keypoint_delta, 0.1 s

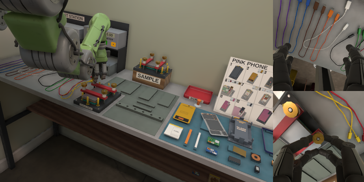R -139 418 894, 0 100 0, -42 0 91, 20, tips 18 -18 147, 18 18 147, -18 6 142, -18 -6 143. L -529 352 1074, 0 100 0, 100 0 -5, 126, tips 18 74 147, 18 -74 147, -18 -74 147, -18 74 147. Base. Camera 498, 5 46 88, 99 -11 0

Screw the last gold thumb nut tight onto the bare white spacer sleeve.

R502500491479500511517500488t500513495i500483493m500495498r500505498 L500500500 B500500500
